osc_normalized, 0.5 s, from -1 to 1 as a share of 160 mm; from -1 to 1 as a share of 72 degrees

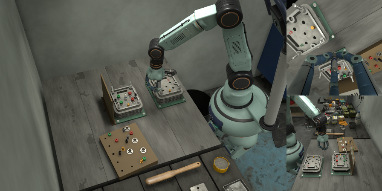R 345 -147 157, 0 1 -100, 86 51 0, 10, tips 0 -13 146, 12 7 146, -11 6 146. Base. Camera 791 885 1287, -24 -64 -73, -94 34 1

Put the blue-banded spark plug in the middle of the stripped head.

[-0.342, -0.259, -0.023, 0.001, -0.002, 0.292, 1.00, 0.000, -0.002, 0.003, 0.012, 0.004, 0.006, -0.006, -0.001, 0.005, 0.000, 0.000, 0.000]
